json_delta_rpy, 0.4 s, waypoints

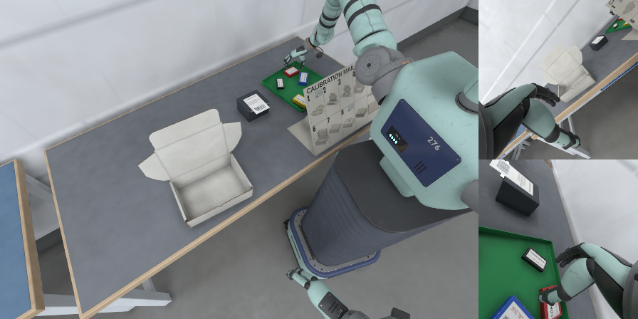R 59 -712 109, -4 -9 -100, 90 -43 0, 58, tips 13 4 105, 18 75 106, 4 75 105. L 437 217 262, 12 -23 -97, -46 85 -26, 68, tips 13 1 104, 17 -79 105, 3 -79 105. Base. Camera 562 214 842, -10 -53 -84, -96 26 -5

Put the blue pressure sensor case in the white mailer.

{"right": {"position": {"x": -64.7, "y": -0.7, "z": -12.2}, "rotation": {"roll": 0.4, "pitch": 0.0, "yaw": -4.0}, "thumb": {"thumb_x": 0.1, "thumb_y": 0.8, "thumb_z": 0.0}, "index": {"index_x": 0.0, "index_y": 0.2, "index_z": 0.0}, "middle": {"middle_x": 0.0, "middle_y": 0.1, "middle_z": 0.0}}, "left": {"position": {"x": -0.3, "y": -0.6, "z": 0.3}, "grip": 0.85, "thumb": {"thumb_x": 0.1, "thumb_y": -0.1, "thumb_z": 0.0}, "index": {"index_x": 0.0, "index_y": -1.0, "index_z": -0.2}, "middle": {"middle_x": 0.0, "middle_y": -0.8, "middle_z": -0.1}}, "base": {"forward": -0.1, "left": -0.1, "turn_left": 0.0}}
